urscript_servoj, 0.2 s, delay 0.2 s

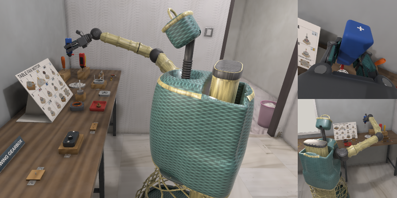R joints 108 47 90 77 106 44 -8, 1008 -255 1114, 71 52 -47, 59 -81 1, 41. Torso joints 423. Base. Camera -164 948 1397, 36 -85 -38, -91 -41 6
servoj([1.8852, 0.8286, 1.5750, 1.3462, 1.8450, 0.7701, -0.1330])
rq_move(161)
set_torso([0.423])
set_base([0.000, 0.000, 0.0000])

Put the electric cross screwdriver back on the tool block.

servoj([1.8521, 0.7635, 1.5953, 1.0970, 1.8914, 0.7898, -0.2672])
rq_move(183)
set_base([0.000, 0.000, -0.0001])
